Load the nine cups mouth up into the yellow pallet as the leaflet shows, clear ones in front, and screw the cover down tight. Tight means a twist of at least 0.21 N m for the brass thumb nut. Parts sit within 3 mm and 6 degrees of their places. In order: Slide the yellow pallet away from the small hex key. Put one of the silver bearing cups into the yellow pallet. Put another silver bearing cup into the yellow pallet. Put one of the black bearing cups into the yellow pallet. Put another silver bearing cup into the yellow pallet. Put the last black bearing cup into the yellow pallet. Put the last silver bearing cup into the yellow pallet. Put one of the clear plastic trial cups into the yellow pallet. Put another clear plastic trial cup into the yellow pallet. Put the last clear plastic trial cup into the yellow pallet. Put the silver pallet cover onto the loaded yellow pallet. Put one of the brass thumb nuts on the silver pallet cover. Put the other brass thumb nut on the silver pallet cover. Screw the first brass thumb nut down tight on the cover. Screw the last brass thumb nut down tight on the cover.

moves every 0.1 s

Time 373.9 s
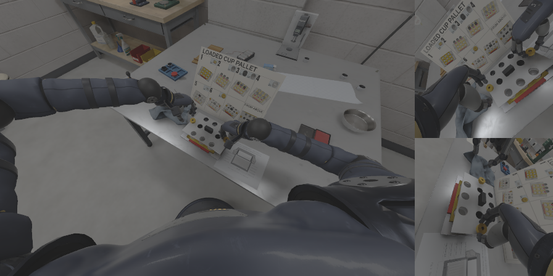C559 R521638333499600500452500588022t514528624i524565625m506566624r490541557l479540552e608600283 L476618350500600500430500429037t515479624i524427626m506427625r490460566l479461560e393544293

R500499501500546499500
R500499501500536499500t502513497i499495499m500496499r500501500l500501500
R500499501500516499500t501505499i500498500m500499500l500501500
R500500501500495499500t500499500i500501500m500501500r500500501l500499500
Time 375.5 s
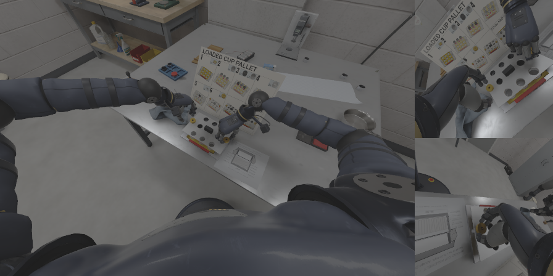C559 R521638333500600501405501469025t516528624i524568625m506568625r490540565l479539559e607587300 L476618350500600500430500429037t515479624i524427626m506427625r490460566l479461560e393544293

R499499499499484500500t500512497i499494499m500494499r500500497l500501498
R499500499499503499500t500517495i499493498m500493497l501501497
R500500499500525499500m500494498
R500500499500542500500t500517495i499493499m500493498r500500497l501501498
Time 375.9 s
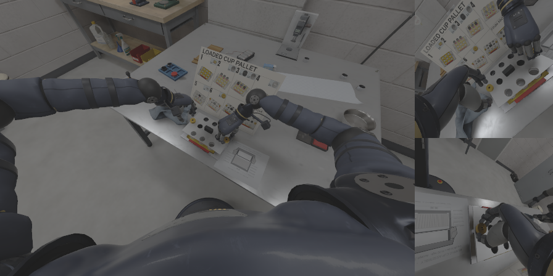C559 R521638333500600500409500458022t516528624i524566625m506565624r490540563l479540557e607587300 L476618350500600500430500429037t515479624i524427626m506427625r490460566l479461560e394544293

R500500499500548501500l501501498
R499499500500547501500r500500497l500500498e517502475
R499500500500546501500t502515496i499494498m500494498r500501497l500500498e508513475
R499500500500546500500t502513497i499496499m500495498l500500498
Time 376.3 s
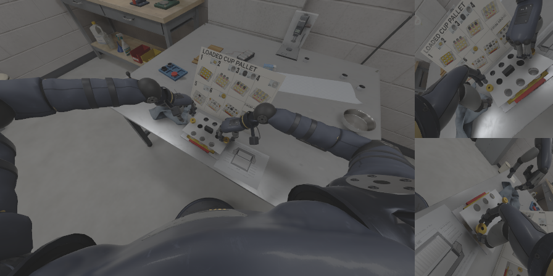C559 R521638333500600500406500533022t514528624i524565625m506565625r490541559l479540554e614588289 L476618350500600500430500429037t515479624i524427626m506427625r490460566l479461560e393544293

R499500500500548500500t502511497i499497499m500496498r500501498l500501498
R499500500500550500500t502510498m500496499r500501498l500501498e482535483
R500500501500551500500t502509498i500498499m500497499
R500500501500552500500r499501499l500501499
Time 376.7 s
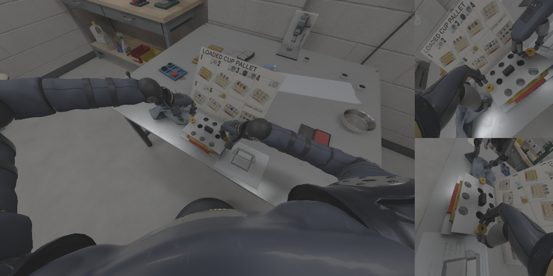C559 R521638333499600500450500587023t514528624i524566625m507566625r490542557l478541551e608602282 L476618351500600500430500429037t515479624i524427626m506427625r490460566l479461560e393544293

R500500501500547499500r499501499
R500499501500538499500t502511498
R500500500499524499500t502512497m499496499
R500500500
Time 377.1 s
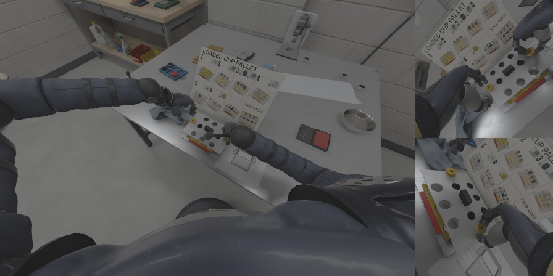C559 R521638333499600501503499600023t514528625i524566625m506566625r490543556l478542551e593615279 L476618350500600500430500429037t515479624i524427626m506427625r490460566l479461560e394544293

Rt503511498
R500500501500500499500t503510498
hold
Rt501508498m500498499
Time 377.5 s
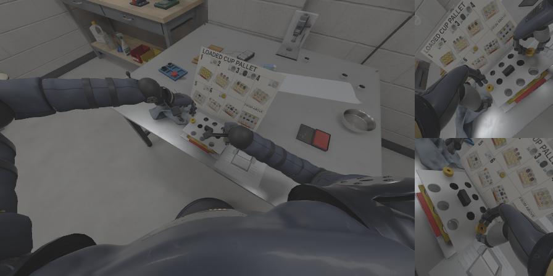C559 R521638333499600501505499600023t516528625i524566625m506565625r490543556l478542551e592615279 L476618351500600500430500429037t515479624i524427626m506427625r490460566l479461560e394544293

R500500501499494499500t500504499i500499500m500499500
R500500501499487499500t500499500i500501500m500501500
R500500501500473499500t500498500i500502500m500502500e530478504
R500501500500458500500t500498500i500504500m500504500
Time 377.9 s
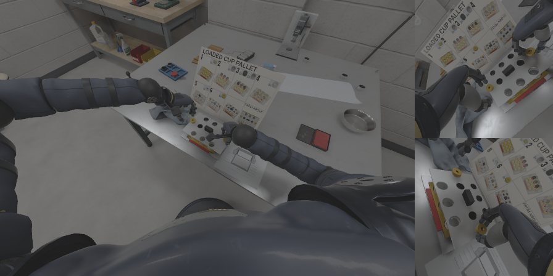C559 R521638333500600501484499599027t516525625i524567625m506566625r490543556l478542551e598611280 L476618350500600500430500429037t515479624i524427626m506427625r490460566l479461560e394544293

R501501499499450500500t499498500m500504500
R501500500499448500500t499498500i500501500
R501500500500449500500r500498502l500499501
R501500500500451500500i500500501r500498506l501498505
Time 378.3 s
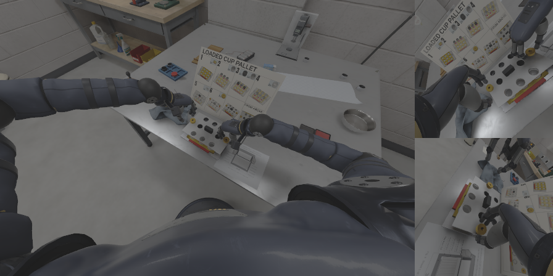C559 R521638333501600500422500562032t515523625i524570625m506570625r490542556l478542551e613594285 L476618350500600500430500429037t515479624i524427626m506427625r490460566l479461560e393545293

R501500500500452500500r500500505l500499503
R500500501499452501500t500505499i500499500m501498500r500499508l501498507
R500501501499451501500t500506500i500495500m501495500
R500500500499450500500t500503500i500498500m501500500
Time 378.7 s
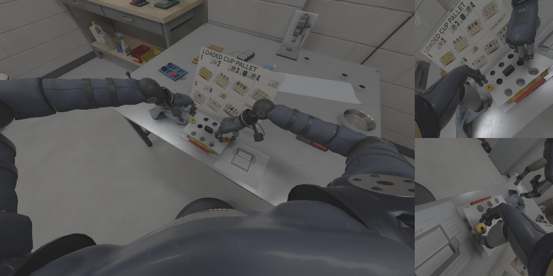C559 R521638333500600501400500497027t515526625i524568625m507568625r490540565l479539558e611587294 L476618350500600500430500429037t515479624i524427626m506427625r490460566l479461560e393544293

R499499499499456500500t500506498i499496499m500498499r500501500l501500500
R499499499499465500500t501512496i499494498m499496498r500500497l500500498
Rt501517495i499492498m499493498l501500497
R500499500500501500500r500500497
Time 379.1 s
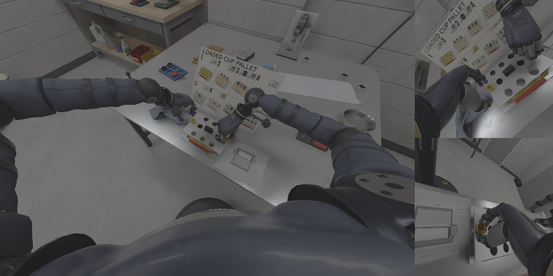C559 R521638333500600501413500451023t516528624i524566625m506566624r490540564l479539557e604589302 L476618350500600500430500429037t515479624i524427626m506427625r490460566l479461560e394544293

R500499499500523500500i499492498r500500497l501501497
R500499499500542500500m500495498r500500497
R499499500500551501500r500500497l500500498
R499499500500552501500r500501497l500500498e515512468
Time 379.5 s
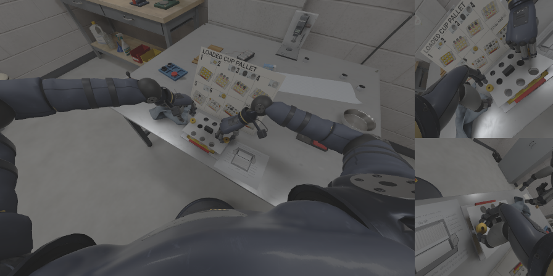C559 R521638333501600500400501500022t515529624i524566625m506566624r490540560l479540554e612587294 L476618351500600500430500429037t515479624i524427626m506427625r490460566l479461560e393544293

R499499500500551501500e503527466
R499499500500551501500
R499499500500552500500t501514496i499494498r500501498l500501498e486532477
R499499501500553500500
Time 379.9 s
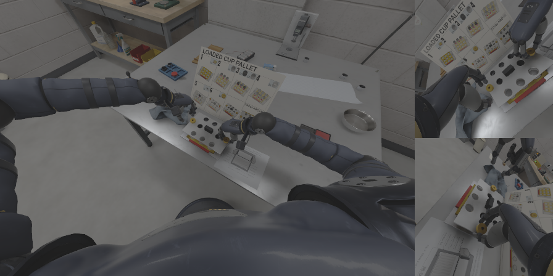C559 R521638333500600500427500568022t514528624i524565625m506566624r490541558l479540552e611599281 L476618350500600500430500429037t515479624i524427626m506427625r490460566l479461560e393544293

R499499501500554500500
R500499501500554499500t502514496r500501499l500501499
R500499501500548499500
R500499501500539499500t502513497i499495499m500496499
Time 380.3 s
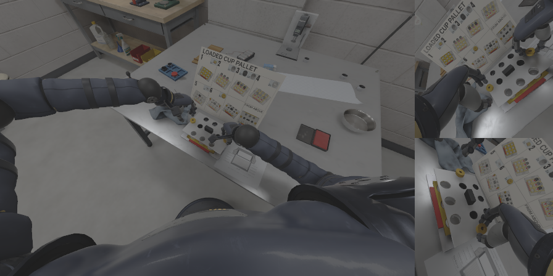C559 R521638333499600500486500599023t514528624i524565625m506566624r490542556l478541551e593616276 L476618351500600500430500429037t515479624i524427626m506427625r490460566l479461560e394544293

R500499501500519499500t501505499i499498500m500498500 L500500500
R500499501500497499500t500499500i500501500m500501500r500499500l500499500
R501500501500474499500t500499500i500502500m500502500
R501501500499456499500t500498500i500504500m500504500
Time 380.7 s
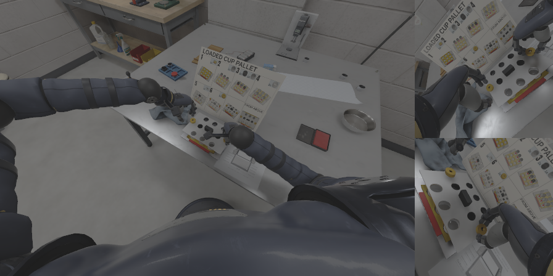C559 R521638333499600501494499600026t515525624i524566625m506567625r490541556l478541551e592616275 L476618350500600500430500429037t515479624i524427626m506427625r490460566l479461560e394544293

R501501500499447499500i500503500m500503500
R500500500500445499500m500501500
R500500500500446500500
R501500499499447500500
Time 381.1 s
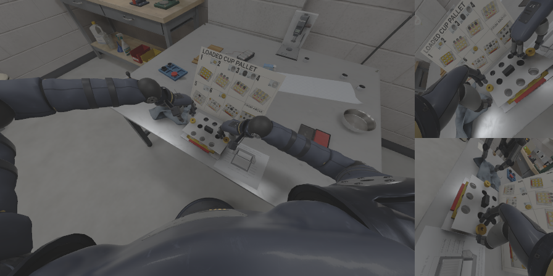C559 R521638333501600501426500567030t515524624i524569625m506569625r490541556l478541551e610599282 L476618350500600500430500429037t515479624i524427626m506427625r490460566l479461560e393544293

R501500500499449500500
R501500501499449501500t501503500i500499501m500499501r500499509l501499507
R500500500499448501500t501504500i500496501m500496501r500499510l501498509
R500500500499447501500t500502500i499500500m501500500l501499507
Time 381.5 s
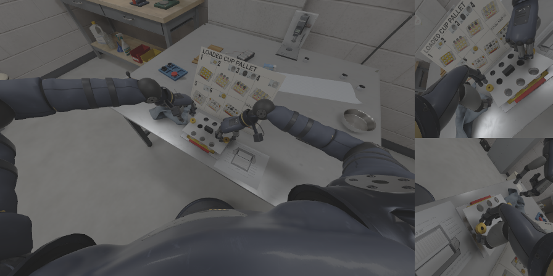C559 R521638333501600501400501499027t515526624i524568626m506568626r490540563l479539557e610591292 L476618350500600500430500429037t515479624i524427626m506427625r490460566l479461560e393544293

R499500500499454501500t500507499i499497499m500497499r500501502l500500502
R499499499499464500500t501513497i499494498m500495498r500500497l500501498
R500499499500483500500t501517495i499491498m499492497l501500497
R500499499500501500500t501517495l501501497
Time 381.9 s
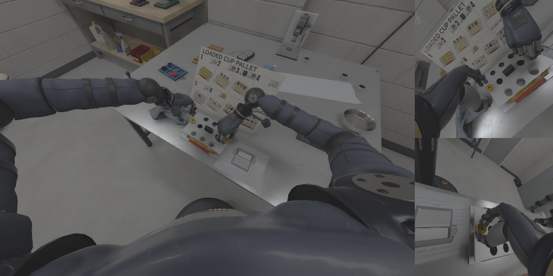C559 R521638333500600501413500451023t516528624i523567625m506566625r490540564l479539558e603592300 L476618350500600500430500429037t515479624i524427626m506427625r490460566l479461560e394544293

R500499499500523500500m500494498r500500497l501501498
R500500499499542500500t501515496l500500498
R500499499500550500500t501514496r500500497l500500498
R499499499500550500500t501513497i499494499m500495499r500500497l500500498e518503472
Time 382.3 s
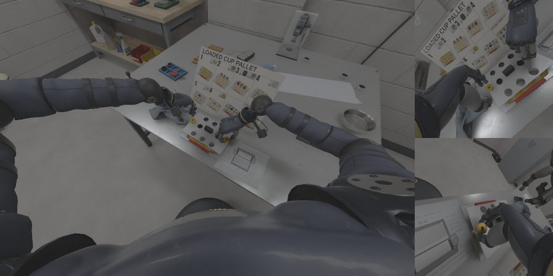C559 R521638333501600500400501500023t514529624i523567625m506566625r491540560l479540554e610591292 L476618350500600500430500429037t515479624i524427626m506427625r490460566l479461560e393544293

R499500500500549501500t502512497l500501498e506517470
R499500500500550501500t502511498i500495499m500496499r499501498l500501498
R499500500500551500500t502509498i500497499m500497499
R499500500501553500500t502507498i500498499m500498499l500501499e474539479
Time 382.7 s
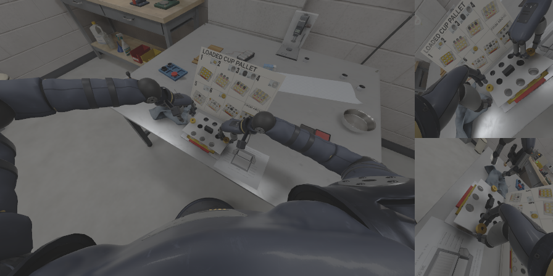C559 R521638333500600499425500567023t514528625i524566625m506566625r490541558l479541552e610599281 L476618350500600500430500429037t515479624i524427626m506427625r490460566l479461560e393545293

R500500500501554500500t502506498i500499499m500499499r500502499
R500499501500555499500t502506499i500499500r500501501l500500501
R500499501500549499500t503508498i499497499m500497499
R499499500500540499500t503513497i499495499m499495499
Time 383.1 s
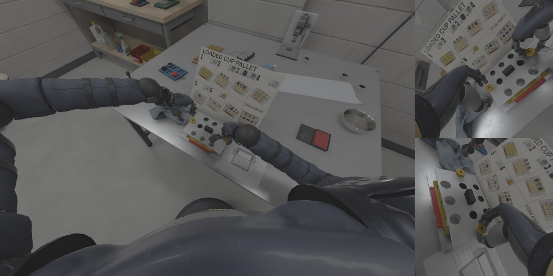C559 R521638333499600500492500600024t514527624i524566625m507566625r490542558l478541552e592617275 L476618351500600500430500429037t515479624i524427626m506427625r490460566l479461560e393544293

R499500500500526499500t504516496i499495499m499495498r500501499
Rr500501498l500500499
Rt504514496
Rt504513497m500496499l500501499
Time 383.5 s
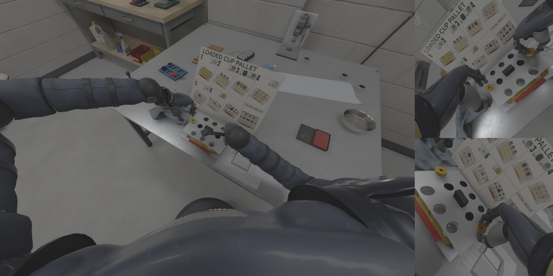C559 R521638333499600501515499599023t514528624i524566625m506565624r490543557l478541552e585621274 L476618351500600500430500429037t515479624i524427626m506427625r490460566l479461560e393544293

Rt503511497i499496499m500497499
R499500501499495499500t501505499i500498500m500499500
R499500501499488499500t499500500i500501500m500501500l500499500
R500500501500476500500t500498500i500502500m500502500
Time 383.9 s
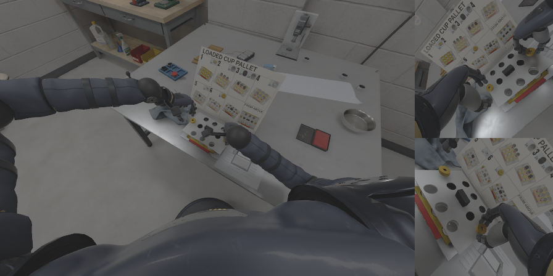C559 R521638333500600500507500600025t514526624i524567626m506566625r490543557l478542551e587620274 L476618350500600500430500429037t515479624i524427626m506427625r490460566l479461560e394544293

R500500500500463500500t500498500i500503500m500503500e543474505
R501500500500456499500t500498500i500503500m500503500
R501500500500454500500t501502500i500498500m501499501r500498505l501499505
R500500500500453500500t501506499m501499500r500498509l501498508
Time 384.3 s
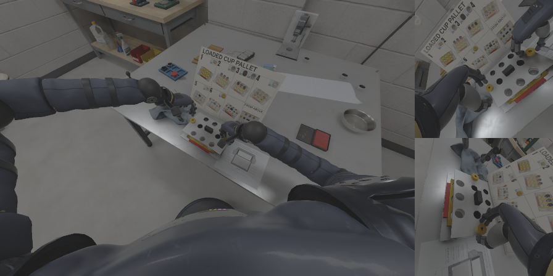C559 R521638333500600500450500587029t515524625i524569625m506568625r490542558l478541553e604607278 L476618350500600500430500429037t515479624i524427626m506427625r490460566l479461560e393544293

R500500500500454500500t501513497i499494499m500495499r500499506l501499505
R501500501500459501500t502520495i499492498m500492497r500501500l501500500
R501499502500467501500t501521494i499492498m500492497r500500497
R500499502500482501500t500520494i499491498m500492497r500500497l501501498
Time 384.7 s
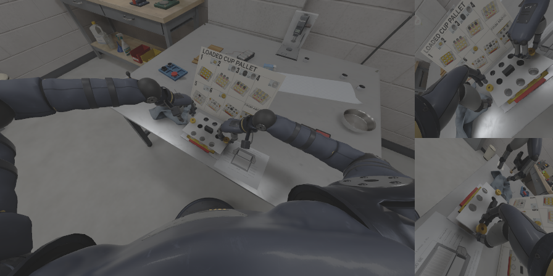C559 R521638333500600500410500544023t517528624i523566625m507566625r490541562l479540556e612595285 L476618350500600500430500429037t515479624i524427626m506427625r490460566l479461560e393544293

R500500501500499500500t499517495i499492498r500500497l501501498
R500500501500518500500t498515496i499493498m499494498l500500498
R500500501500534500500t497513496i500495498m499495498r500501497l500500498
R500500501500543500500t498511497i500496499m500496499l500500498
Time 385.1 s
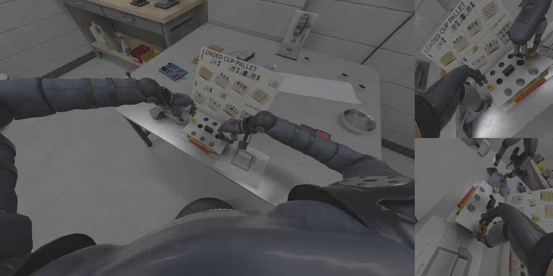C559 R521638333500600500422500562023t516528624i524565625m506566625r490541559l479540554e612597282 L476618351500600500430500429037t515479624i524427626m506427625r490460566l479461560e394544293

R500500502500546500500t499510497i500497499r500501498l500501498
R501500502500546500500r499501498l500501498
R501500502500546499500
R501500501500543499500t501510497l500501499
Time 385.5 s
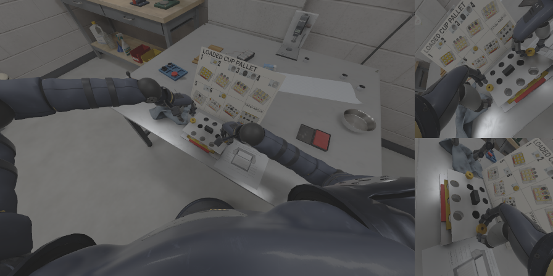C559 R521638333499600500469500595023t514528624i524565625m507566625r490542557l478541552e598612276 L476618351500600500430500429037t515479624i524427626m506427625r490460566l479461560e394544293

R500500500500537499500t502510498m499497499
Rt501505499i500499500m500499499
R500500501500499499500t500499500i500501500m500501500l500499500
R501500501500479499500t500498500i500502500m501502500
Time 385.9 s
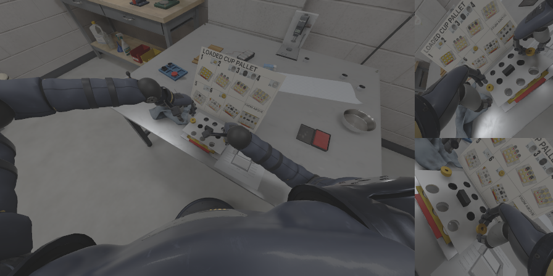C559 R521638333499600500508500600024t514527624i524565625m506566625r490543556l478542551e589619275 L476618350500600500430500429037t515479624i524427626m506427625r490460566l479461560e394544293

R501500500500464499500t500497500i500503500m500503500
R501500500500456499500t500498500i500503500m500504500
R500500500500454500500t501501500i499500500m499499500r500498505l501499504
R500500499499454500500i499496500m500496500r501498510l501498508
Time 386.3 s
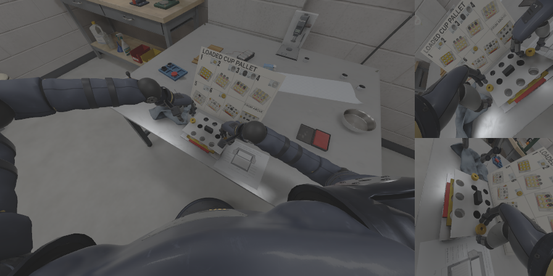C559 R521638333501600501450500587030t514524624i524568625m506570625r490542557l478541552e605607278 L476618350500600500430500429037t515479624i524427626m506427625r490460566l479461560e393544293

R500500499499454501500i500497500
R500500500500459501500i500496500m500496500
R500500500500466501500i500502500m500498500
Rt500507498i499498499m500498499
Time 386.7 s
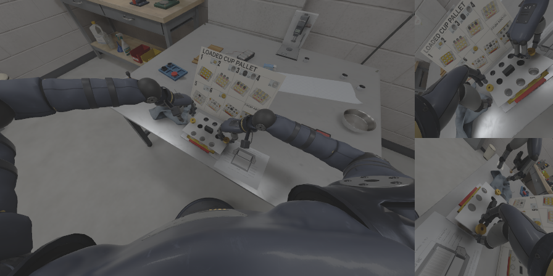C559 R521638333501600501413500549026t515525624i524566625m506565625r490540566l478539559e612594285 L476618350500600500430500429037t515479624i524427626m506427625r490460566l479461560e393544293

R500500499500499501500t501516496i499494498m500495498r500500497l501501498
R500500499500518501500t501517495i499492498m500494497
R500500499499534500500t501517495i499492498m500493497l501500497
R499499499499543500500t502518495i499491498m499492497r500500497l500500498
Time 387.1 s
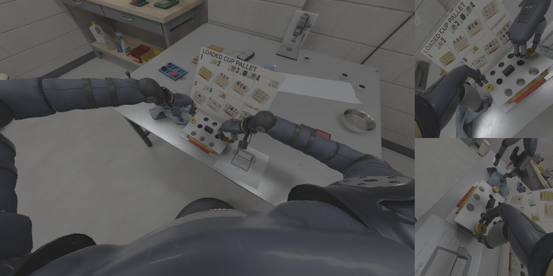C559 R521638333500600500421500562022t514528623i524565625m507565625r491540563l479540557e612597282 L476618350500600500430500429037t515479624i524427626m506427625r490460566l479461560e393544293

R499499500500546500500t504520494i498490497m499490496l500500498
R500499500501547500500r499500497l500500498
R500499500500547500500t506521494i498490497m500489496r499500497l500501498
R500499501500543499500l500501498
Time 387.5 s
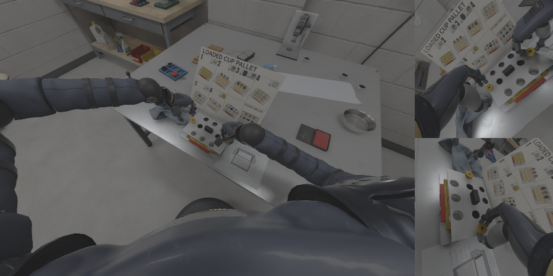C559 R521638333499600500477500597022t513528624i523565625m506564625r490540560l479540554e598612277 L476618350500600500430500429037t515479624i524427626m506427625r490460566l479461560e393544293

R500499501500537499500r500501497l500501498
R500499500500525499500
R501499500500511499500t509522494l500501498
R501499500500503499500
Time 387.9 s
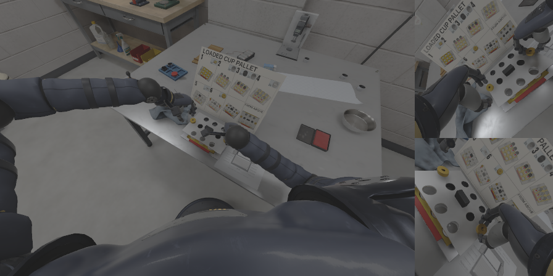C559 R521638333500600500513500599021t510528624i524564625m507565625r490541557l478541552e586619275 L476618350500600500430500429037t515479624i524427626m506427625r490460566l479461560e394544293

Rt511522493r500501499
Rt510520494i498492498m499490496
R501500500500498500500t505509498i499496499m500495498
R501500500500496500500t499500500i500501500m500501500r500499501
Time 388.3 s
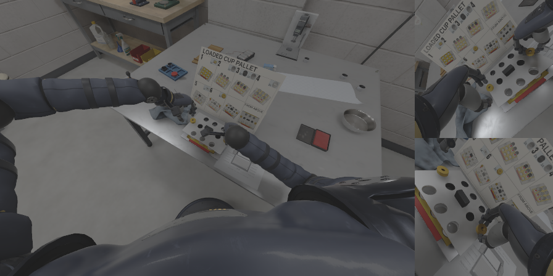C559 R521638333500600500512500599022t511528624i524564625m506565625r490542556l478542551e586619276 L476618350500600500430500429037t515479624i524427626m506427625r490460566l479461560e394544293

R501500500500492500500t500498500i500502500m500502500
R501500500500488500500t500497500i500503500m500503500
R500500500500483500500t500497500i500503500m500504500e521487503
R500500500500478500500t504502500i500500501m500499500r500499504l501498504
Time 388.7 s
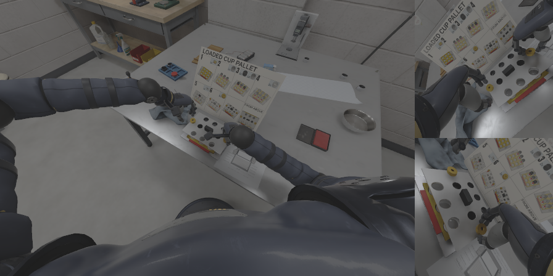C559 R521638333500600500495500600029t510524624i524567625m507568625r490541557l478542551e592616276 L476618350500600500430500429037t515479624i524427626m506427625r490460566l479461560e394544293

R500500500500478500500t505506500i500496500m500495500r500499509l501497509
R500499500500481500500m500495500
R500499500500488501500t502500500i500494500m500495500
R499499500500495501500t501509498i499495499m499497499r500501500l500501500
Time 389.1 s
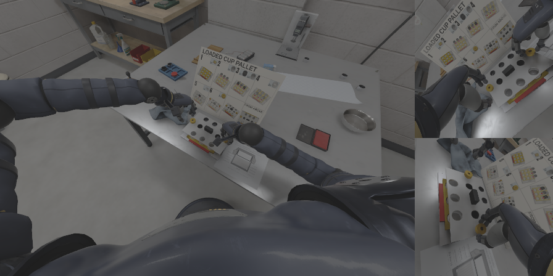C559 R521638333500600500469500595025t515525625i525565626m507565626r490540566l479539560e600610277 L476618350500600500430500429037t515479624i524427626m506427625r490460566l479461560e393545293

R499500499500500500500t501521494i498490497m499492496r500500498l500500498
R499500499500503500500t503532488i497486495m499488494r500500497l501500497
R500500499500506500500t503532488i498485495r500500497l501500497
R500499500500510500500i498484494m500487494r500500497
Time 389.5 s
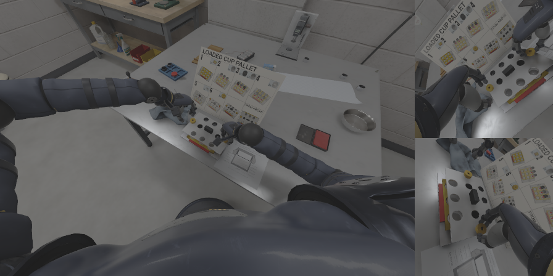C559 R521638333500600500471500596021t513528624i524565626m506564625r490540563l479539557e599611277 L476618350500600500430500429037t515479624i524427626m506427625r490460566l479461560e393545293

R499499500500513500500r500500497l500500498
R499499500500515500500r500500497l500500498
R500499500500516500500t507531488r500500497l500500498
R500499500500517500500
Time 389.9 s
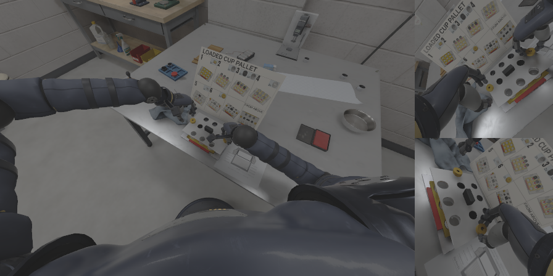C559 R521638333500600500490500599020t509528624i525563625m506564625r490540560l479539554e593616276 L476618350500600500430500429037t515479624i524427626m506427625r490460566l479461560e393544293

R500499500500516500500t510530488m499486494r500501498l500501498
R500499500500515500500
R500499500500511500500t514530489r499501498l500501498
hold
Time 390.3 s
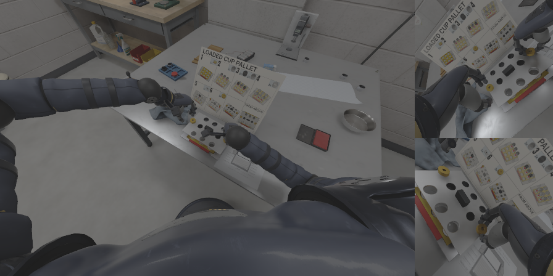C559 R521638333499600500513500599019t507529623i525562625m506564625r490541557l479540552e586620275 L476618350500600500430500429037t515479624i524427626m506427625r490460566l479461560e394544293

hold
Rt510521494i497491497m500490496r500501500l500501500
Rt501505499i499498499m500497499r501500500l500500501
Rt499499500i500501500m500501500
Rt499498500i500502500m500502500l500499500
